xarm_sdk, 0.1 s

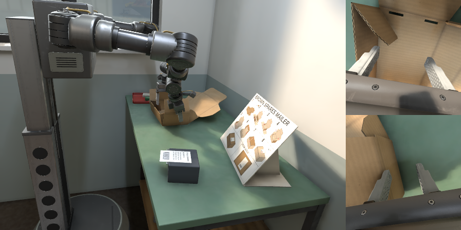R 538 -43 928, 28 32 -90, 7 -95 -32, 48. L 510 162 929, -1 1 -100, 100 7 -1, 86. Base. Camera 203 -1137 1407, 25 89 -38, 97 -24 6
right.set_servo_cartesian([538.4, -43.4, 928.5, -160.7, -17.0, -1.5])
right.set_gripper_position(370)
left.set_servo_cartesian([510.3, 162.0, 928.8, -179.2, -0.6, 94.1])
left.set_gripper_position(666)
base.move(0.0, 0.0, 0.0)

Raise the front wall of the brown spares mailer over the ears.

right.set_servo_cartesian([543.3, -40.5, 920.4, -169.5, -22.1, 1.0])
left.set_servo_cartesian([511.2, 162.3, 925.3, -179.9, -0.1, 94.4])
